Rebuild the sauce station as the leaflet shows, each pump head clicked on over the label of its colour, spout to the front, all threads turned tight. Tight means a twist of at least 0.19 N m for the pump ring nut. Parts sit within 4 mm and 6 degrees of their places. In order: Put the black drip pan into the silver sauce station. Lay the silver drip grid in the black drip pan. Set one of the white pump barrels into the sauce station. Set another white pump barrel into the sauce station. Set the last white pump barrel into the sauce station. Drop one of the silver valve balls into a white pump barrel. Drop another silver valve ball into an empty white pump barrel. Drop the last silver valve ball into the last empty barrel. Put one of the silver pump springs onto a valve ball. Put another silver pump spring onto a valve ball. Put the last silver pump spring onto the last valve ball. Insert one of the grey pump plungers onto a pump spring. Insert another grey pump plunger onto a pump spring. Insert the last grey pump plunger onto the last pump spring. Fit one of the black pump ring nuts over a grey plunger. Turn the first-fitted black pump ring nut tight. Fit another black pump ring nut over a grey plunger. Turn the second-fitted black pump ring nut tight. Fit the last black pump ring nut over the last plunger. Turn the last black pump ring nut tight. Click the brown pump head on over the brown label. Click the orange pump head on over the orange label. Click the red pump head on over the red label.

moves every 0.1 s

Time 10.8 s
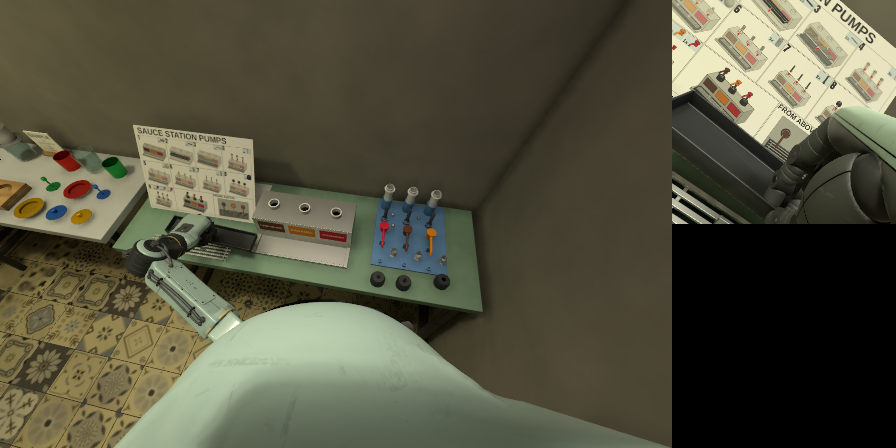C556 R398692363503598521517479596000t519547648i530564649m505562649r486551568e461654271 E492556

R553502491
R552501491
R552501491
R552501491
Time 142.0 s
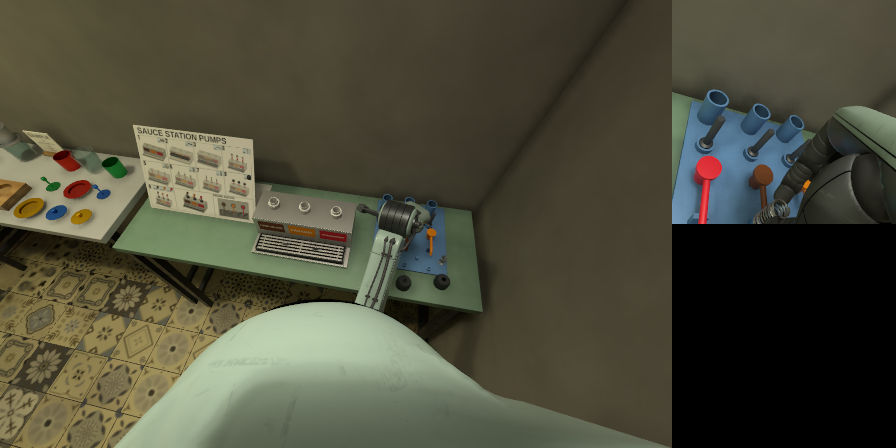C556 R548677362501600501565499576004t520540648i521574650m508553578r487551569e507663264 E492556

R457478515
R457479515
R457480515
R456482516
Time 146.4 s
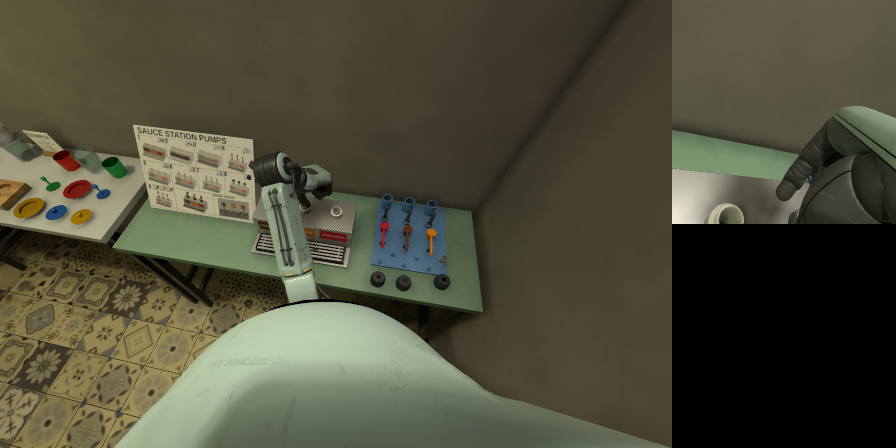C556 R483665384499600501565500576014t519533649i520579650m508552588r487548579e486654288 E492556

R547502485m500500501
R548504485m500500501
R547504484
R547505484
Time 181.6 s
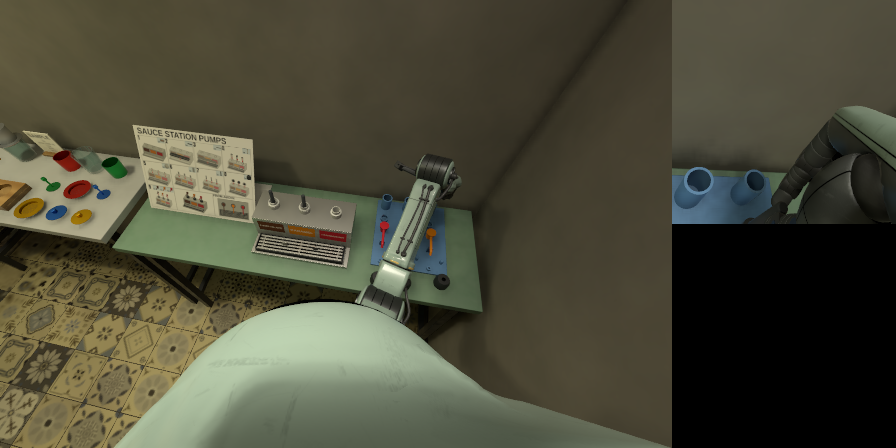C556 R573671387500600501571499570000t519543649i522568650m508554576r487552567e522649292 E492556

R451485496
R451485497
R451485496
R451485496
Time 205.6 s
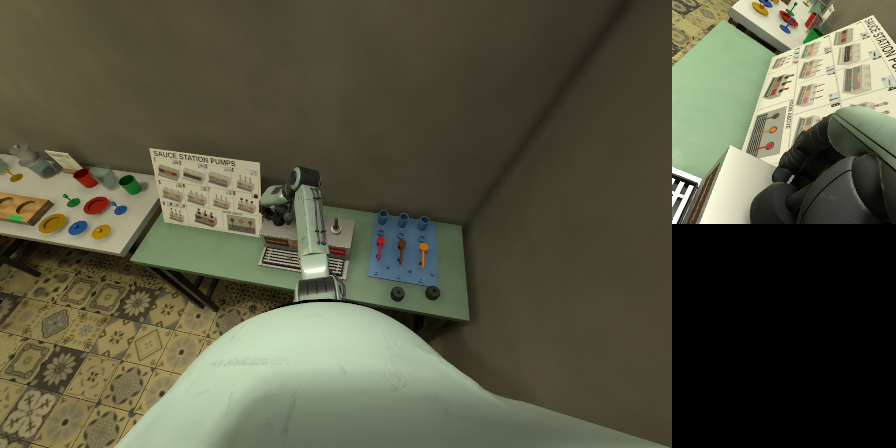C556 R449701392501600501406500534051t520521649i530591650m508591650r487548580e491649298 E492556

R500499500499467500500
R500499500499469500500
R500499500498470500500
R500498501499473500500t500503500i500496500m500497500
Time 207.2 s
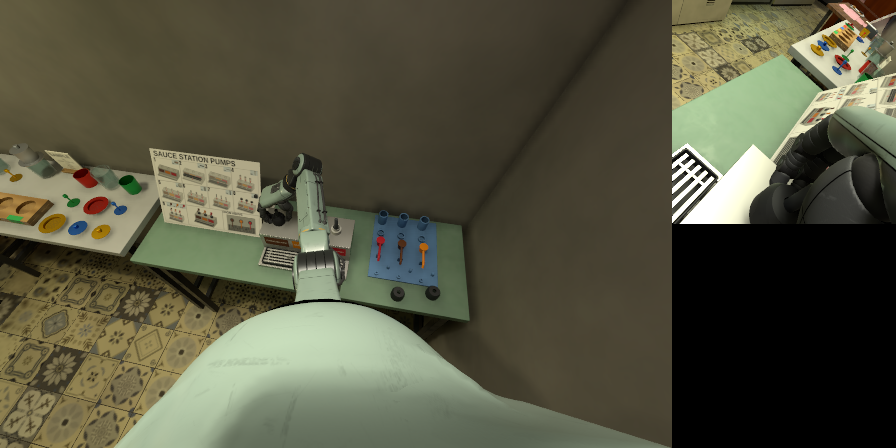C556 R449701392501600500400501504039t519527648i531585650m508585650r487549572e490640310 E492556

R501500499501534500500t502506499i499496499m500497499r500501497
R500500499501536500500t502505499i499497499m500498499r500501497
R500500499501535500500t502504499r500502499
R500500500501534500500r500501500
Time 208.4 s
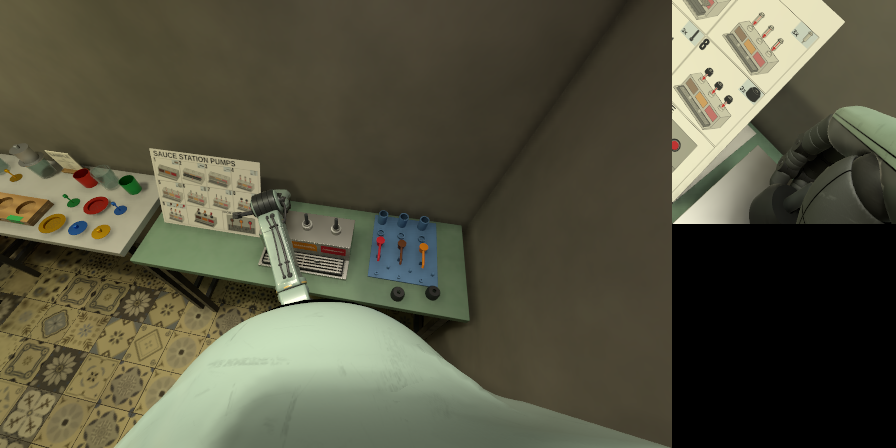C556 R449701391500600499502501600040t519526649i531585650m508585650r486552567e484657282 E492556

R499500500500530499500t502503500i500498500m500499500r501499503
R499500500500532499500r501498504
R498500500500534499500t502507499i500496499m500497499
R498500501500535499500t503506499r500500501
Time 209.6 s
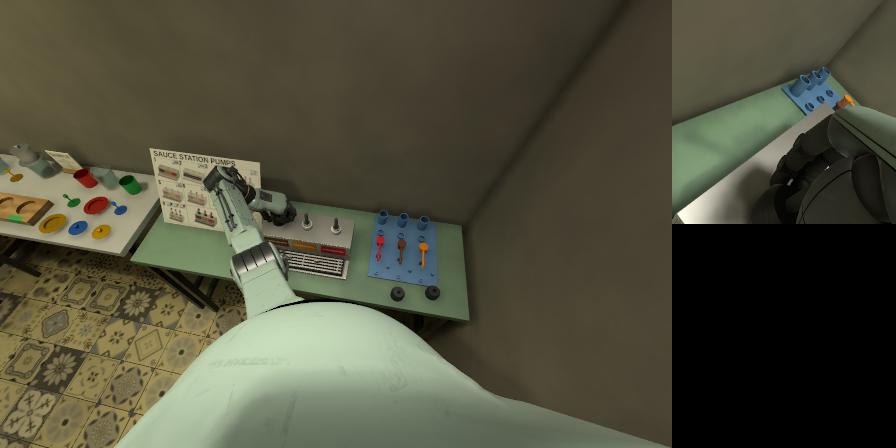C556 R449702392500600501600500509040t519526649i531585650m508586650r487551569e461632309 E492556

R499500500499511500500i500501500m500501500
R499499500498494500500t501499500i500501500
R499499499498481500500t501498500i500501500m500501500
R500500499500474500500i500502500m500501500
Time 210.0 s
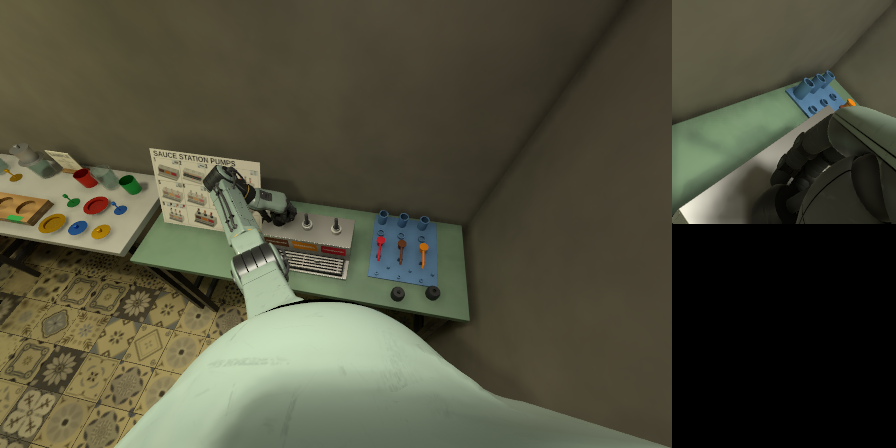C556 R449701392499600499598501522044t520524649i531587650m508589650r487550571e461632309 E492556

R500500499500471500500t500496500i500504500m500503500
R500501499500471499500t500497500m500503500
R500501499500468500500i500503500r500499503
R501501499500464500500r500499506
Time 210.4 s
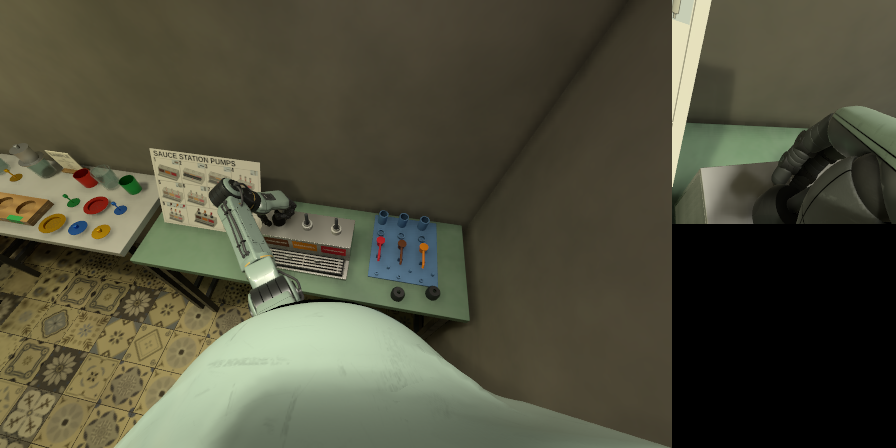C556 R449701392500600499576501565051t520521649i531591650m508591650r487550573e469645296 E492556

R501500499501463500500r500499506
R501501499501464501500r500499505
R501501499500465501500
R500501500500466500500
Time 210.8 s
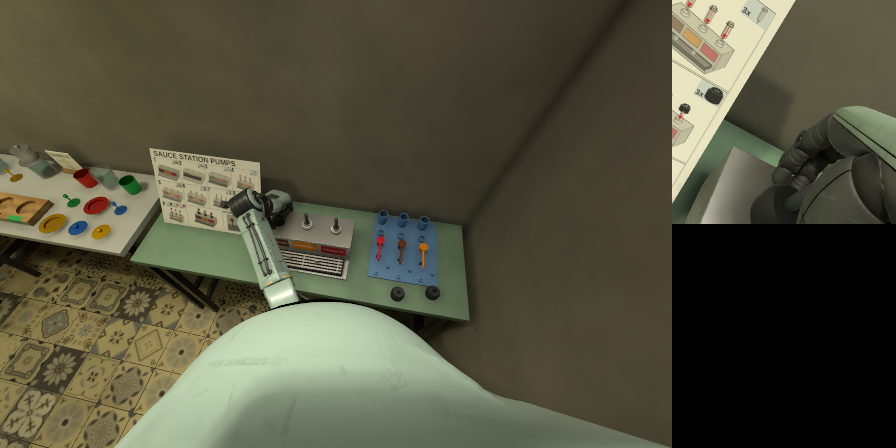C556 R449701392501600499531500595051t520521649i531591650m508592650r487548579e478654285 E492556

R500501500500468500500r500500501
R501501500500469501500
R501500500500470501500
R501500500500470501500
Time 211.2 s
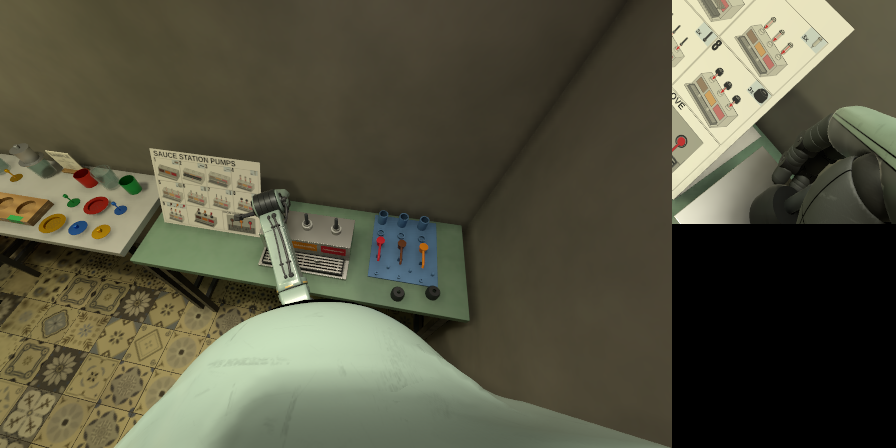C556 R449701392502600500484500599051t520521649i531591650m508592650r487548580e485657282 E492556

R501501500500470501500
R501501500499470501500
R500501500499469501500
R500501501499469501500
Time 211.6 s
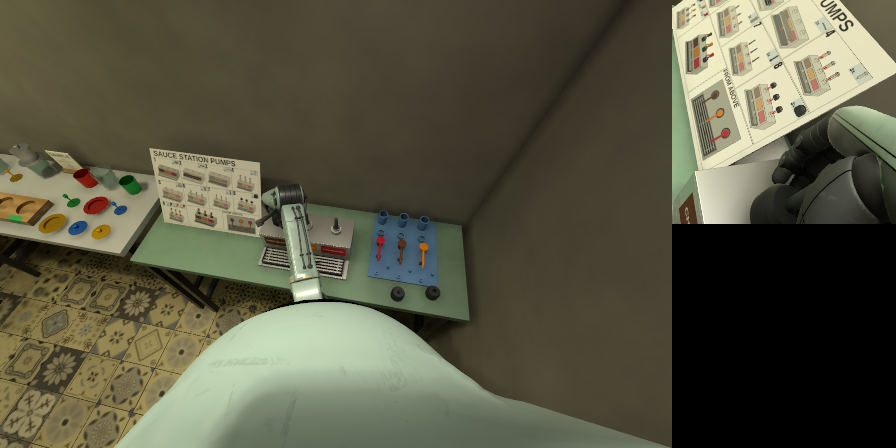C556 R449701391501600501441500581051t520521649i531591650m508592650r487548580e489656285 E492556

R501501501499469501500
R501500500499469501500
R500500500499467501500
R500500501499465500500
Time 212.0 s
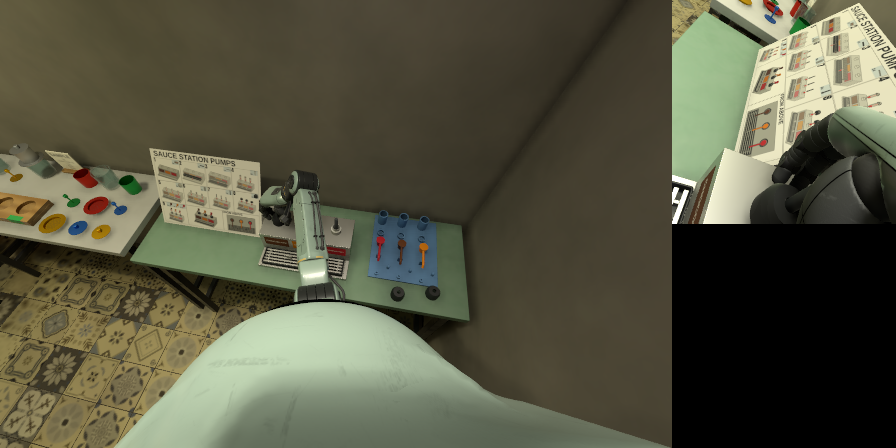C556 R449701391501600501413500549051t520521649i531591650m508592650r487548580e491650296 E492556

R501500501499465500500
R500499501498468501500
R500499500498470501500
R501499500499471500500i500499500m500498499
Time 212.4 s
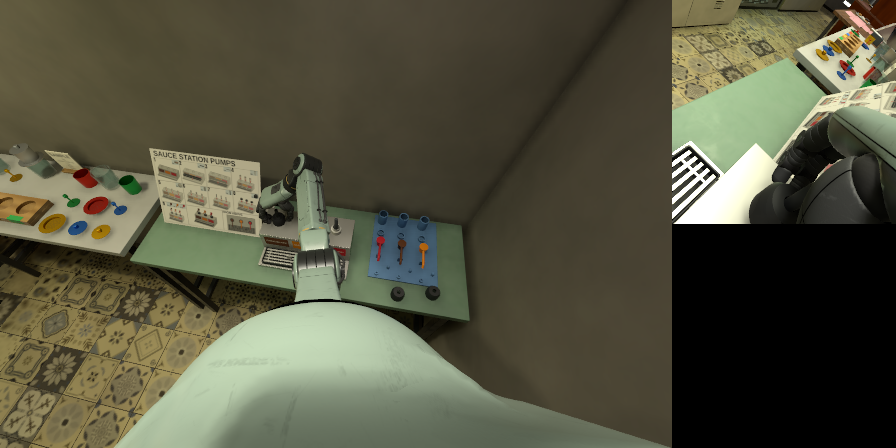C556 R449702392500600501400500495051t520521649i531591650m508592650r487548580e490639311 E492556

R501499500499473500500t500504500i500496500m500495499
R500499500499477500500t500505500i500495500m500494500
R500499500499486500500i500495500
Rt499500500i500499500m500501500
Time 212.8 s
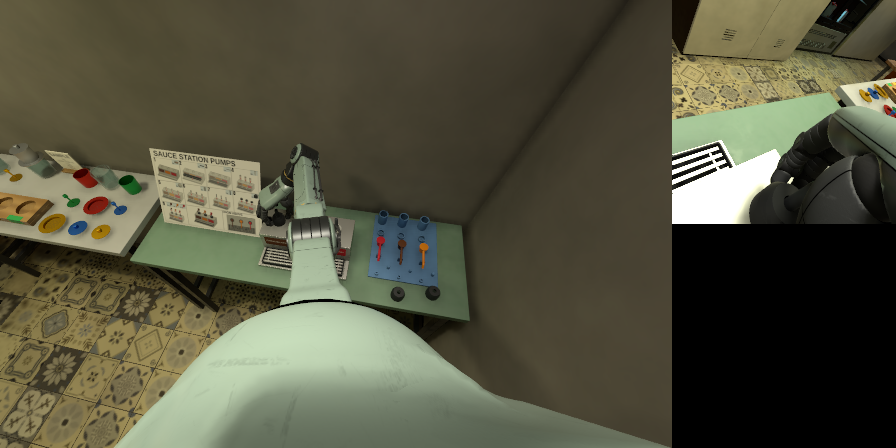C556 R450701392500600500406500467043t520525649i531587650m508587650r487548580e488626323 E492556

R500499499500499500500t500504499i500497499m500498499r500500499
Rt500511498i499494499m500495498r500500496
Rt501517496i499492498m500492497
R500500500500507499500t501516497m500493498r500500496
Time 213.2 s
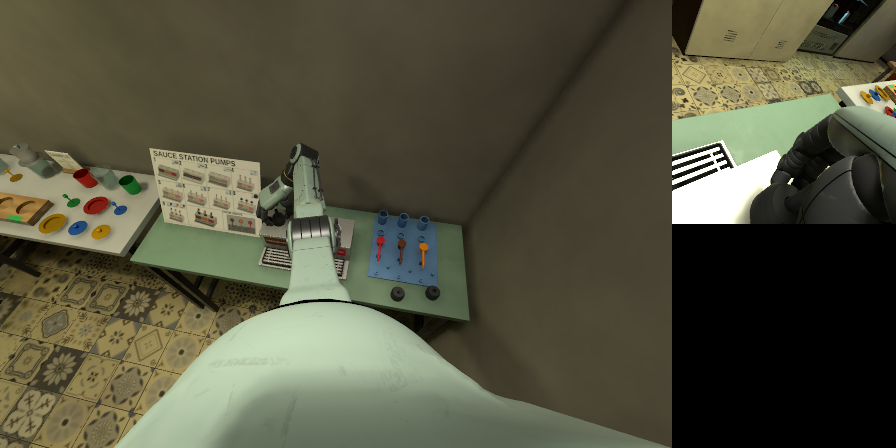C556 R449701392500600500405500468040t519527648i530586650m508586649r487548576e488626323 E492556

R500500500500517499500t501516497i499491498m500492498r500500497
R500500500500523500500r500500497
R500500500500524501500t502515497r500500497
R500500500501525500500t502514497i499492499r500501497
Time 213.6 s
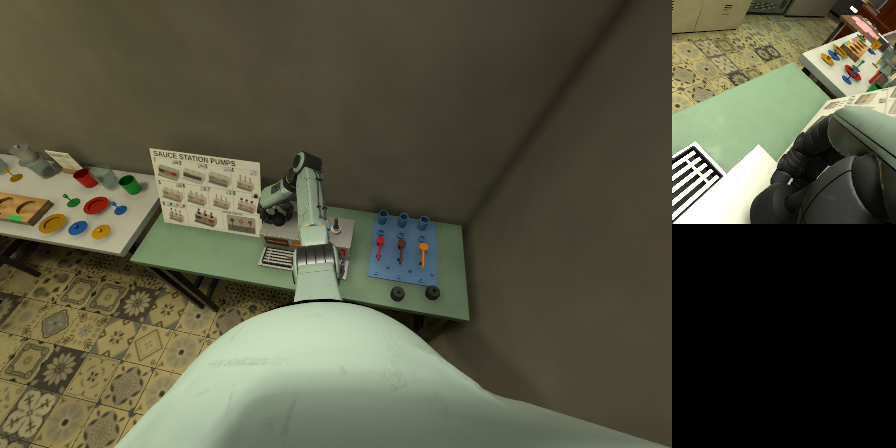C556 R449701392500600500400500502040t519527648i531585650m509586649r487548572e490637313 E492556

R500500500501530500500t502513498i499493499m499493499r500501497
R500500500500535500500t501512498m499494499r500501497
R500500499500536500500t501511498i500494499m499495499r500501497
R500500499501535500500t501510498i500495499
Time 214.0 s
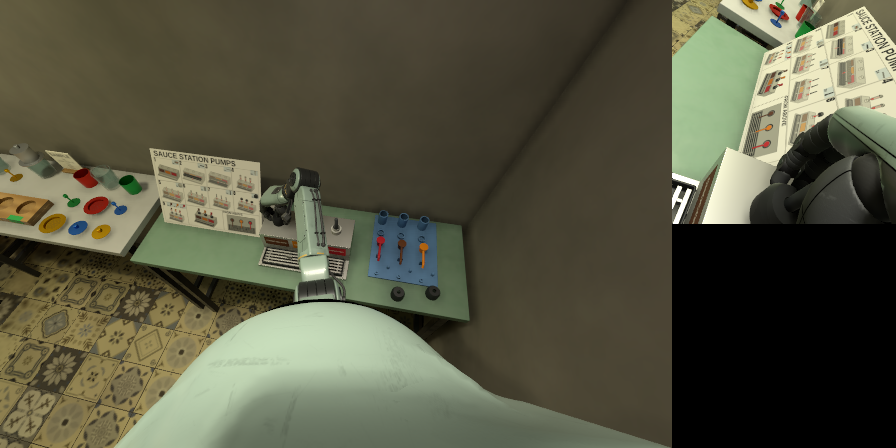C556 R449701392500600500414500551040t519527648i531585650m508586650r487550568e491649298 E492556

R499500500501533500500t501509498m500496498r500502499
R499500500500533500500t501508499i499496499m500496499
R499500500500532500500
R499500500500530499500t502510498i499496499
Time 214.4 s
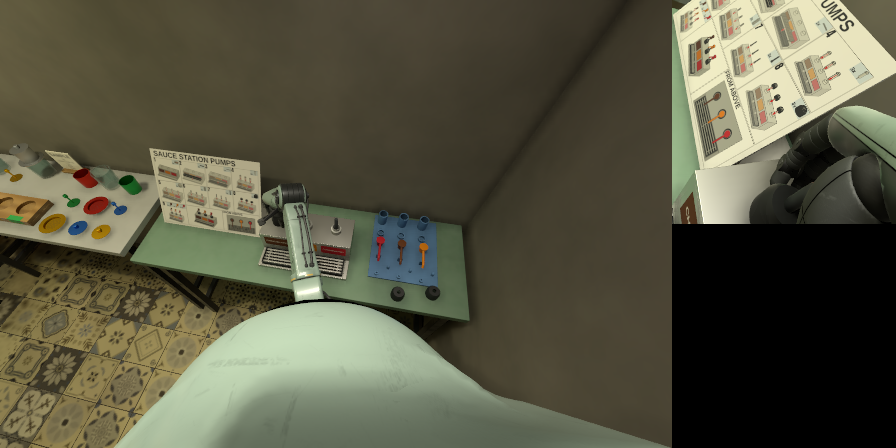C556 R449702392500600500444500583041t519526648i531585650m508586650r487552568e489655286 E492556

R499500500500530499500
R499500500501530500500
R499500500501530500500
R499500500500530499500t502511498i499495499
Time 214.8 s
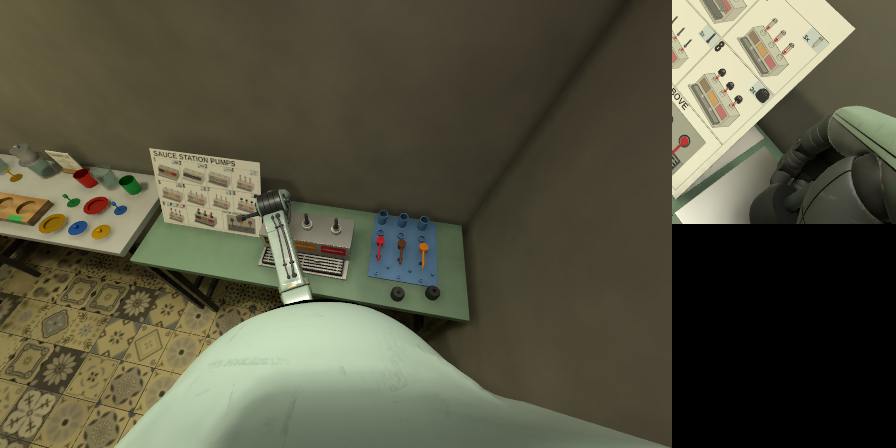C556 R449702391500600500493500600040t519526648i531585650m508586650r487552568e485657282 E492556

R499500500500530499500t502512498m500495498
R499500500500531499500i499494499m500494498
R499500501499532499500
R499500501499532499500
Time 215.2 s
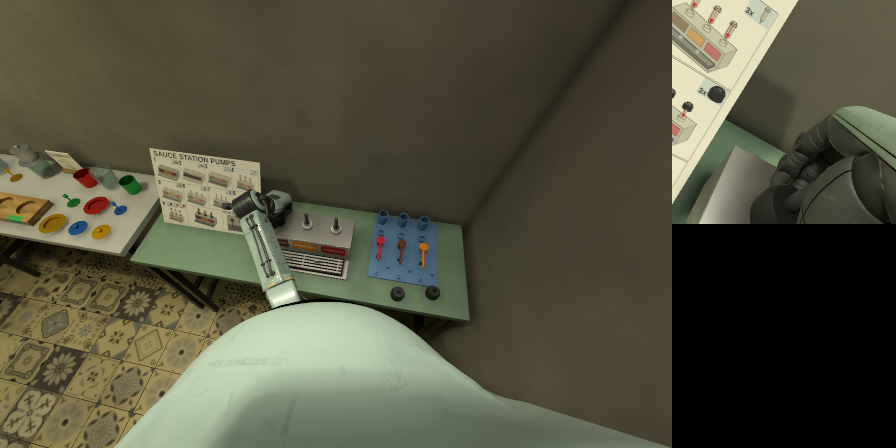C556 R449702392500600500540500592040t519526648i530585650m508585649r487552568e479655284 E492556

R499500501499534499500
R499500501499536499500
R499500501499538499500
R499500501499536499500
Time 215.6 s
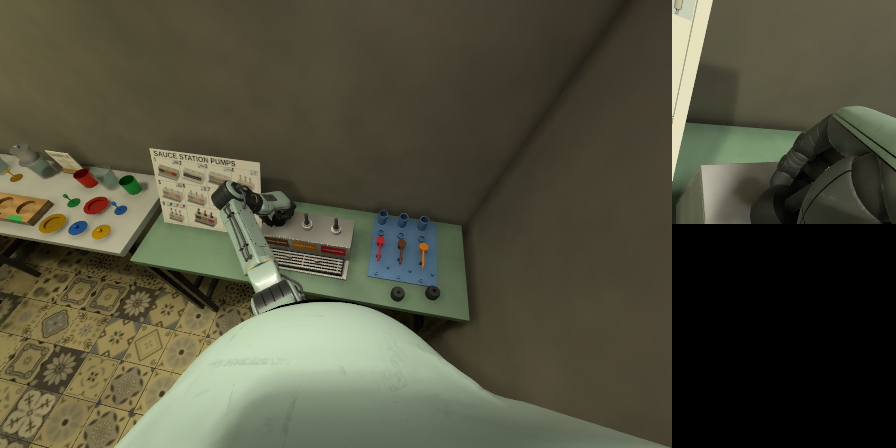C556 R449702392500600500582500557040t518526648i530585650m508585649r487552568e470647294 E492556

R499500501499532499500
R499500501499529500500
R499500501499528500500t503510498i500496499m500495499r500500499
R499500501499525500500t502505500i500498500m500498500
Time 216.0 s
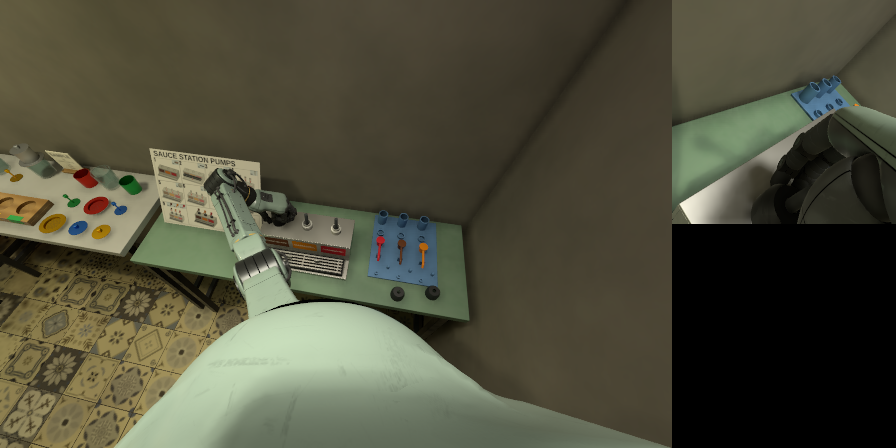C556 R449702392500600500599500517040t518526648i530585650m508586650r487552567e462635307 E492556

R499500501499522500500t501500500i499500500m500499500r500500501
R499499500499509500500t500499500i500501500m500500499r500500501
R499500499498491500500t500499500m500500499
R499500499499479500500t500498500i500501500
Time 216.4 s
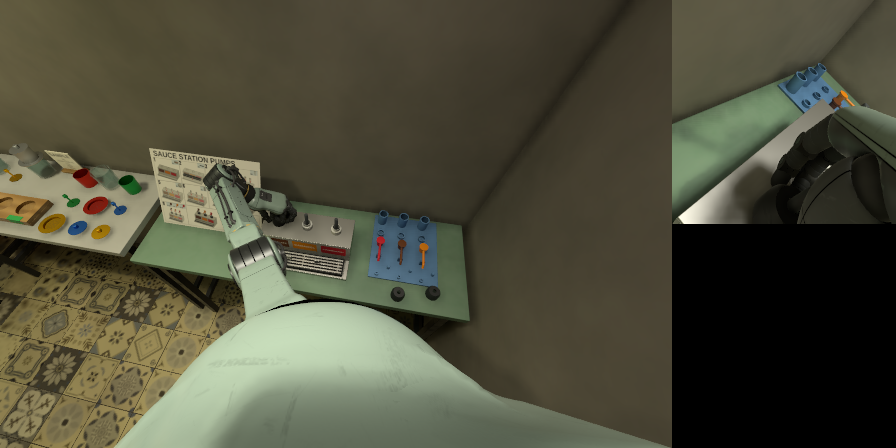C556 R449702392500600499599500514043t518525648i530587650m508588649r487552568e460629311 E492556

R500500498500474500500t500497500i500502500m500501500
R500500498500471500500t500496500i500504500m500503500
R500501499500470500500i500503500
R501501500500467500500
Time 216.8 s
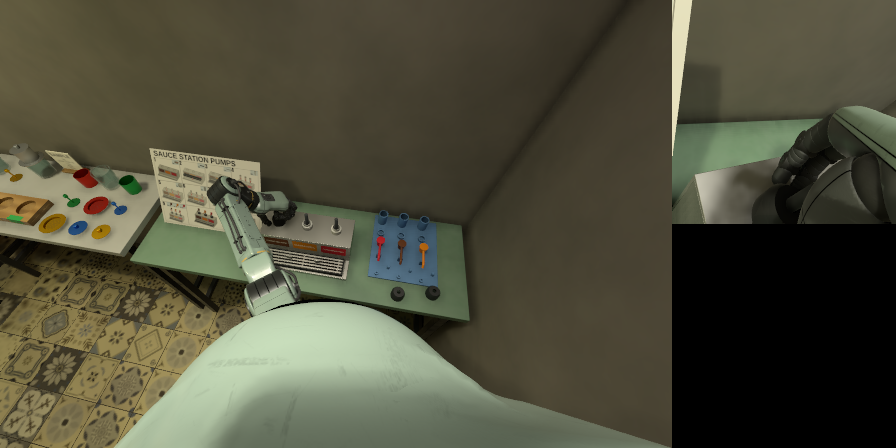C556 R449702392500600499583500556050t518521648i530590650m508590649r487552568e467643298 E492556

R501501500500464500500r500499502
R501500499500463500500t501500500r500498506
R501500499500464500500i500501500r500497508
R501501499501465501500t501500500r500498508
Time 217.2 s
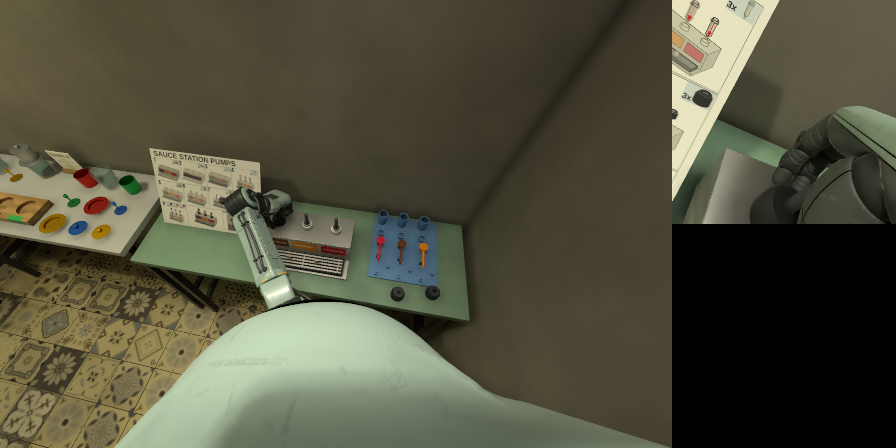C556 R449701392501600499541500591050t518521648i530591650m508591649r487549575e476653287 E492556

R500501499501466501500
R500501500500468501500r500500503
R501501500500470501500
R501501500500470501500r500500501
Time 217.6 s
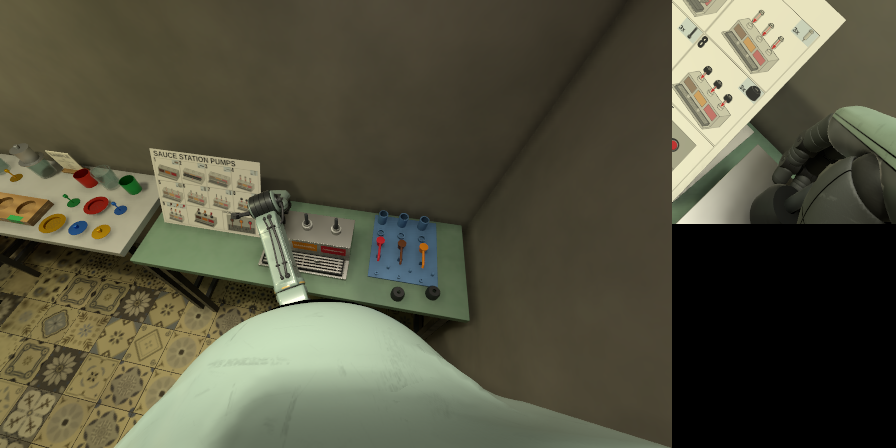C556 R449702391501600500493500600051t519521648i530591650m508591649r487549579e484657282 E492556

R500501500500470501500
R501501500499471501500
R501501500499471501500
R500500501499470501500
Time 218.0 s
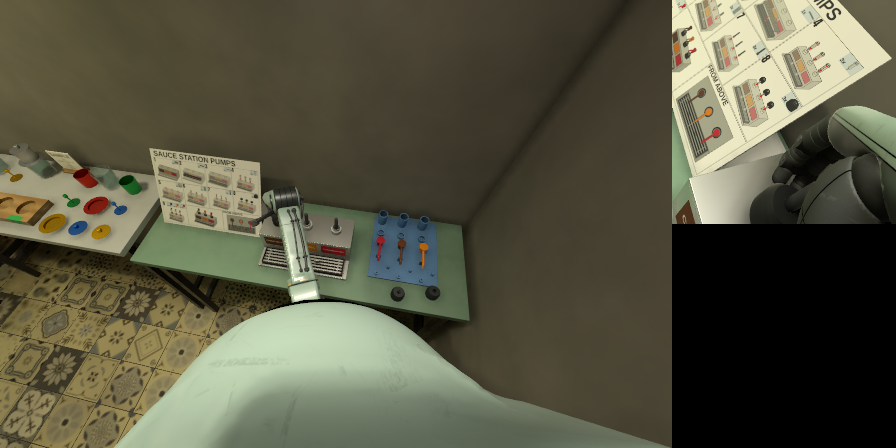C556 R449702391501600501450500586051t519521648i530591650m508591649r487548579e488656284 E492556

R500500501499469501500
R501500500499469501500
R501501500499469501500
R500501500499467500500
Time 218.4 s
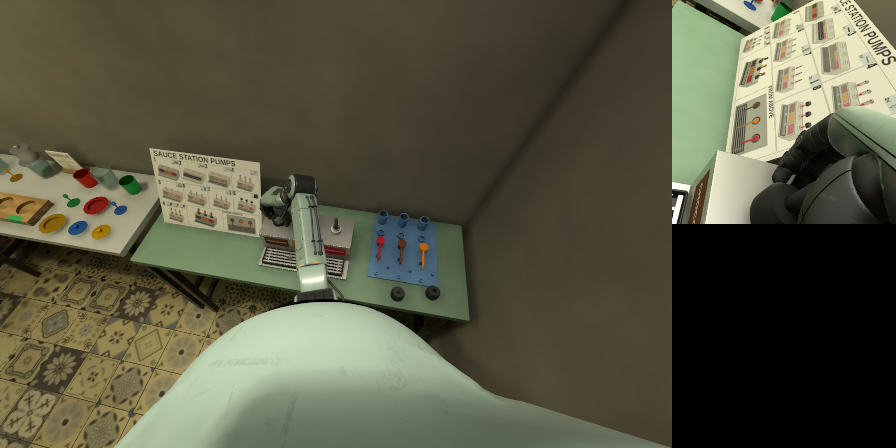C556 R449702391501600501419500559051t519521648i530591650m508591649r487548579e490652293 E492556

R500500501499465500500
R501499501499466501500
R500499500499469501500
R500499500499471500500
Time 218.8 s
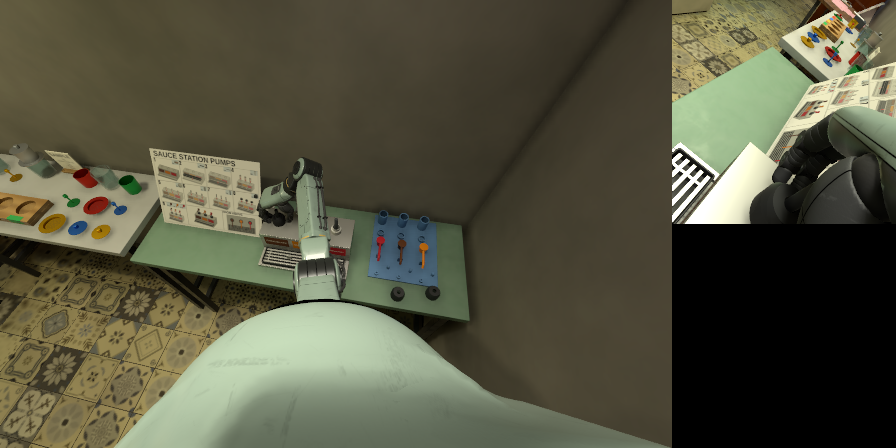C556 R449702392500600502401500511051t519521648i530591650m508591649r487548579e491643307 E492556

R500499500499472500500
R500499500499475500500t501503500i501497500m501497500
R500500500499478500500t501505500i501496500m501496500
R500499500499485500500i500496500
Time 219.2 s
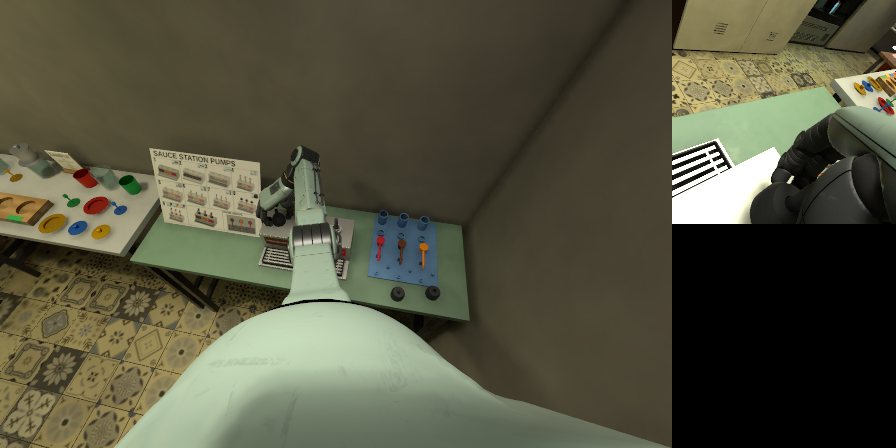C556 R449702392500600501405500469044t519524648i531588650m509588649r487548579e488629321 E492556

R500498500499493500500t500504500i500496500m500496500
Rt500501500i500499500m499500500
Rt500507499i499496499m499497499r500500498
Rt501514497i499493498m500495498r500500496
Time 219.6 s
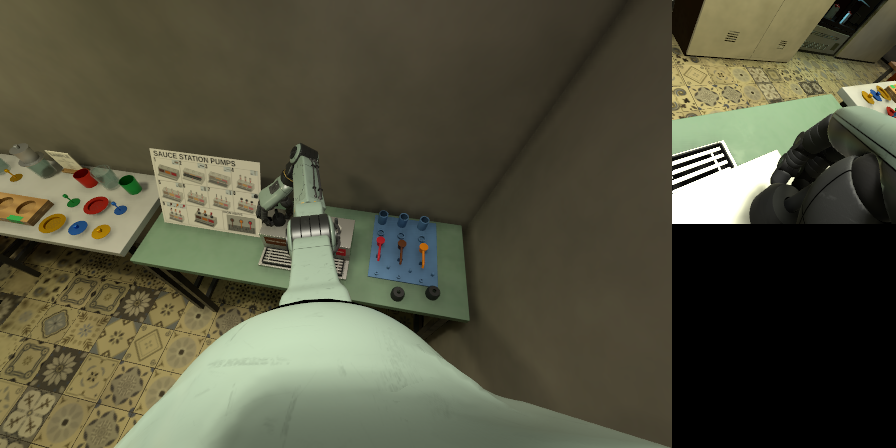C556 R449702392500600500406500466041t519526648i531586650m508586649r487549578e488625324 E492556

R500500500500507500500t501516496i499492498m500493498
R500500500500517500500t502516497i499492499m500492499r500500496
R500500500500522500500i499492499r500500497
R500500500500523500500r500500497
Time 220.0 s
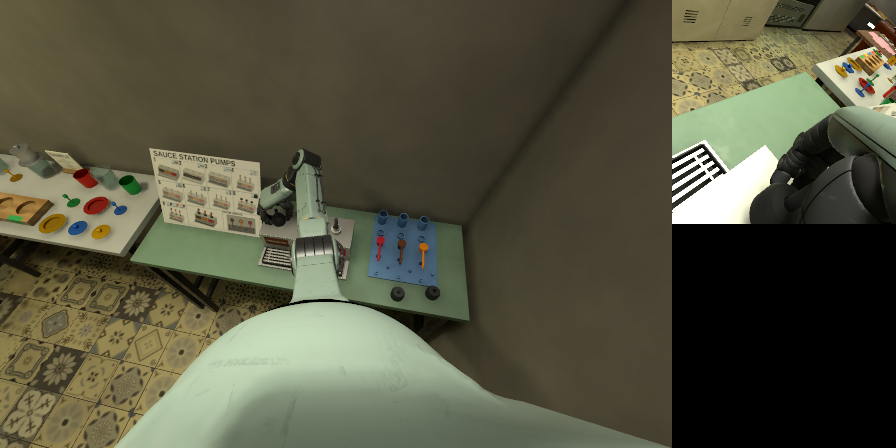C556 R449702392500600500400500491039t520527648i531586650m508585650r487549573e489634317 E492556

R500500500501525500500t501514497m500494498r500501497
R500500500501530500500t501511498i499494499m500495499r500501497
R500500499500535500500t500510498i499495499m500496499r500501497
R500500499500536500500t500509498i499496499m500497499r500501497
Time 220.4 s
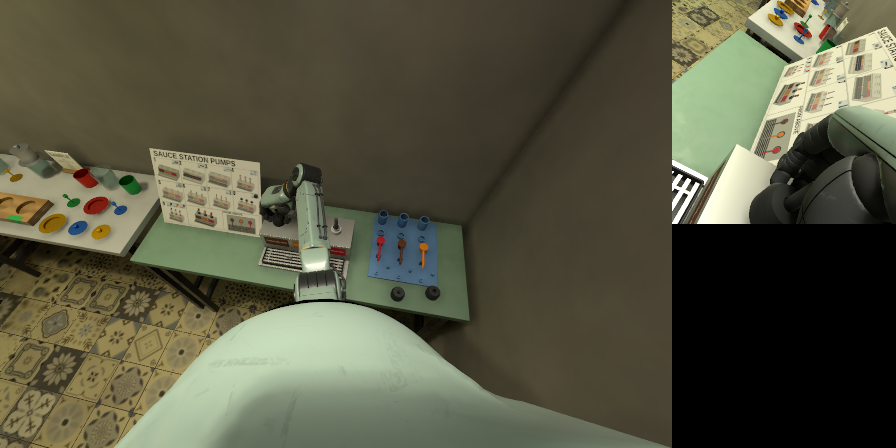C556 R449702392500600500405500532039t520527648i531586650m508585650r487550570e491647302 E492556

R499501500500534500500t500508499m500497499
R499501500500533500500t501507499r500501498
R500500500501532499500t501508499r499502499
R499500500501531499500
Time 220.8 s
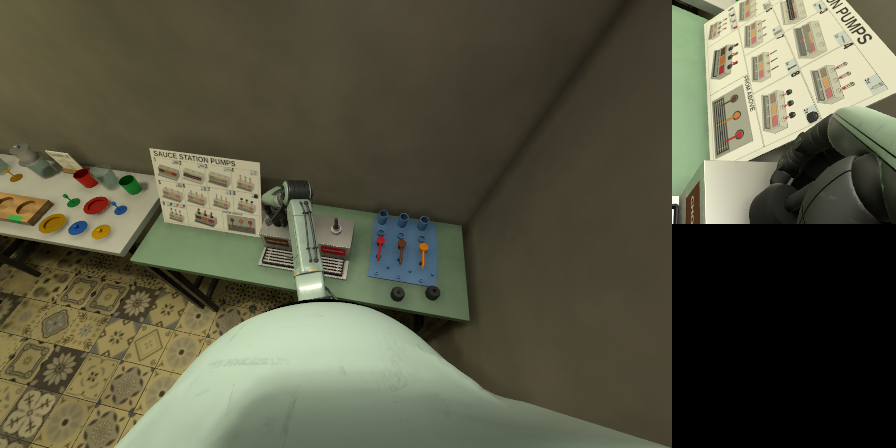C556 R449702392500600500437500578040t519527648i531586650m508585649r486552567e490654289 E492556

R499500500500530500500t501509498
R499500500500530500500
R499500500500530499500
R499500500500530499500
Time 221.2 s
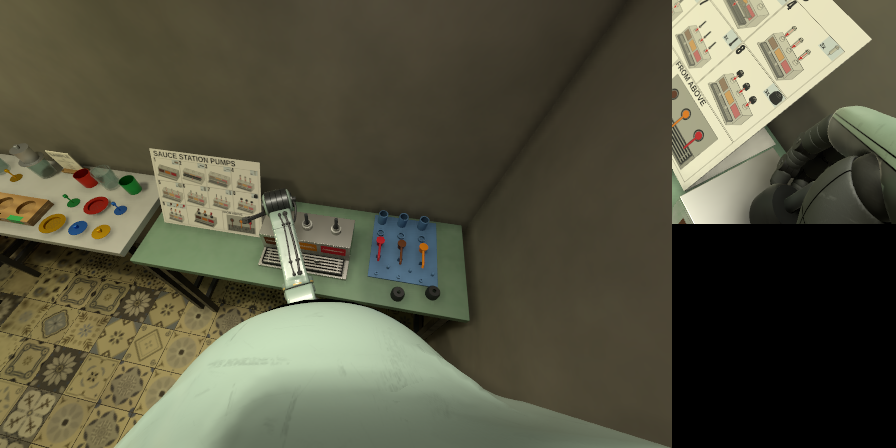C556 R449702391500600500479501598040t519527648i531586650m508585649r486552567e486657282 E492556

R499500500500530500500t502511499m500496499
R499500500500530500500
R499500500500531499500t502512498i500494499m500495499
R499500501500532499500t502511498
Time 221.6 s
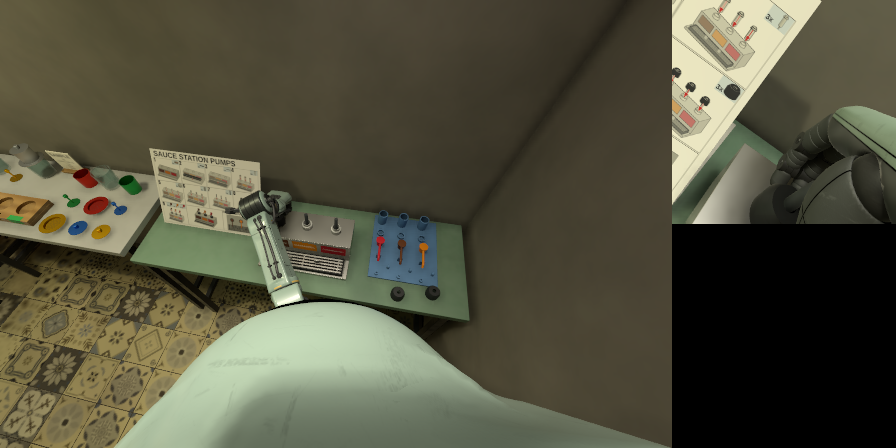C556 R449702391500600500526500597039t519527649i531585650m508585650r486552567e481656283 E492556

R499500501500532499500t502509498i499495500m500496499
R499500501499533499500t502508499i499497500m500497499
R499501501499535499500t503507499
R499501501499537499500t503506499i500498499m500498499
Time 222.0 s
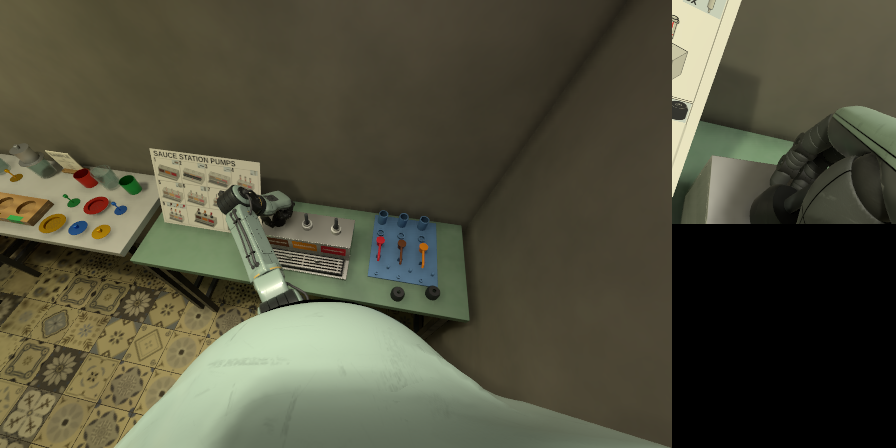C556 R449702392500600500565500576040t518526649i531585650m508585649r486552567e473650290 E492556

R499500501499536500500t503506499r501499501
R499500501499532500500
R499500501499529499500t503508499i499497500r500499502
R499500501499527499500t503511498i499496499m500496499r500500501
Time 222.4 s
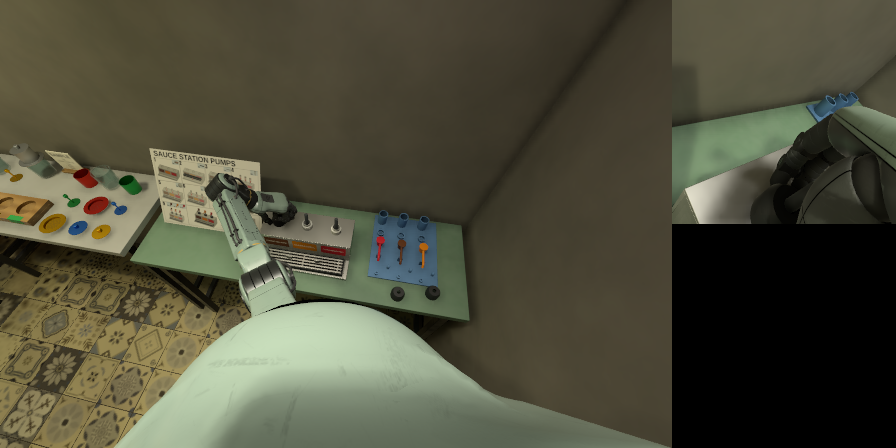C556 R449702392500600501595500530040t518527648i531586650m508586649r486551569e464639302 E492556

R499500501499526500500t502506499i500497500m500497500r500500499
R499500501498523500500t501500500i500499500m500499500r500500499
R500500501498515500500t500498500i501500500m500500499
R500500501499500500500i500501499m500500499
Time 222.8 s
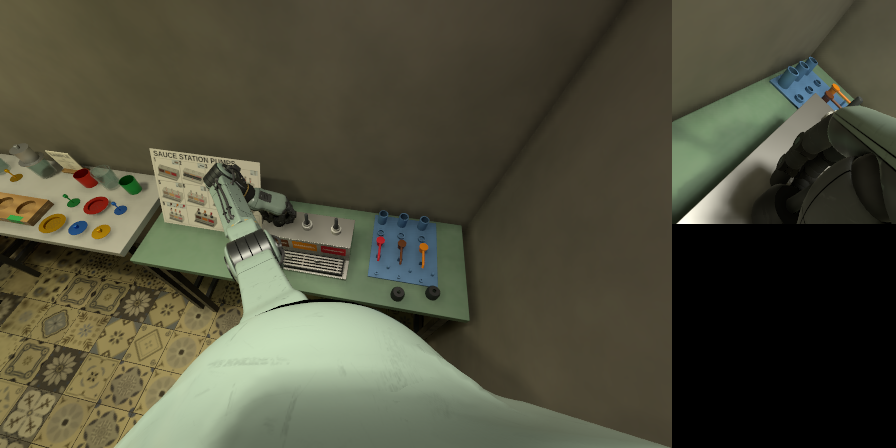C556 R449702392500600500600500503042t518525648i531586650m508587649r486551568e459626313 E492556

R499500500499486500500t501499500i500501500m500501500
R499500498499477501500t501499500i500502500m500501500
R500500498499472500500t500496500i500504500m500503500
R501500499500471500500i500503500
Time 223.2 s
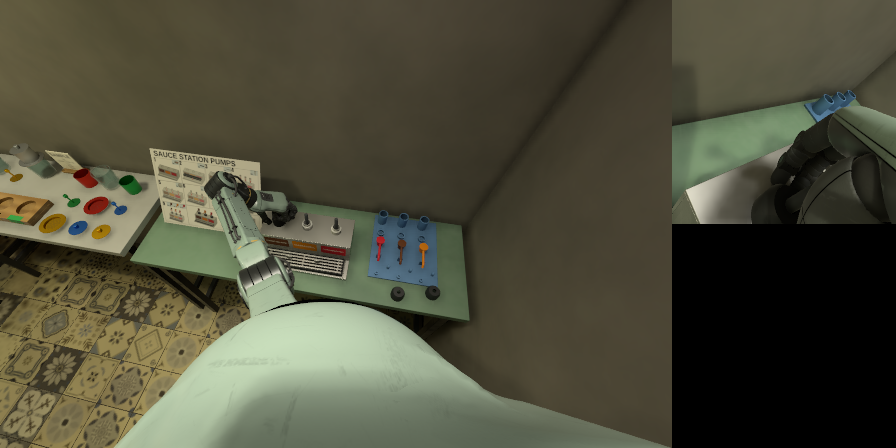C556 R449702392500600499592500539047t518523648i531589650m508589649r486551568e464638304 E492556

R500501499500469500500
R501501499500465500500t501499500r500498505
R501501499500463500500i500501500r500499506
R501501499500463500500r500499506
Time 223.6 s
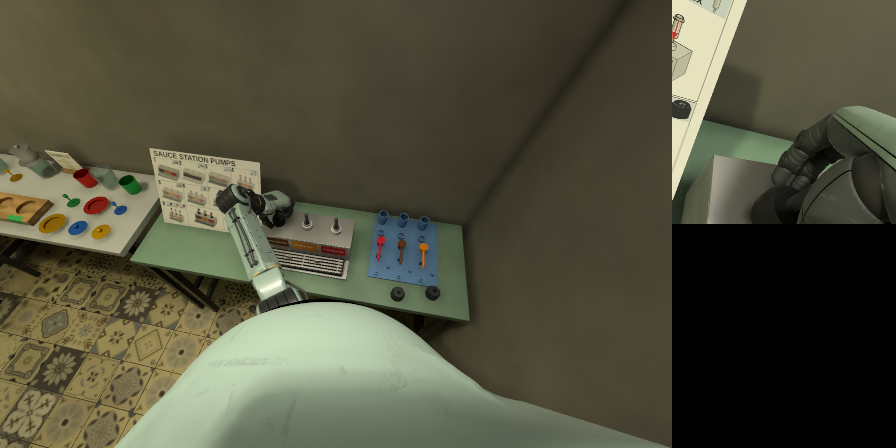C556 R449702392501600499565500576050t519521648i531590650m508591649r486550572e473650291 E492556

R501501499500465501500r500499506
R500501499500466501500r500499505
R501501500501467501500r500499504
R501501500500469501500
